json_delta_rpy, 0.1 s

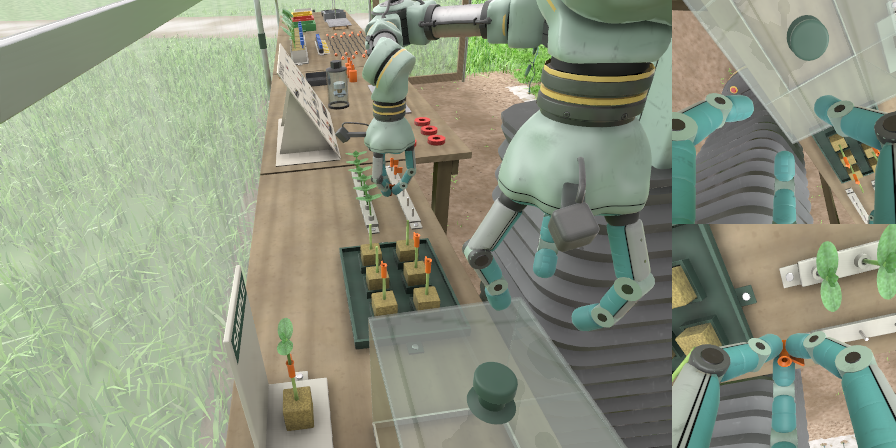R 379 -188 113, 0 0 -100, -68 -73 0, 5, tips 0 -10 146, 9 5 146, -10 5 146. L 346 334 289, 0 0 -100, 100 1 0, 54, tips 0 35 147, 30 -18 147, -31 -17 147. Base. Camera 520 596 539, -3 -84 -54, -99 8 -7

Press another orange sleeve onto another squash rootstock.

{"right": {"position": {"x": 5.7, "y": 17.3, "z": 3.9}, "rotation": {"roll": 0.0, "pitch": 0.0, "yaw": 3.9}, "grip": 0.00}}
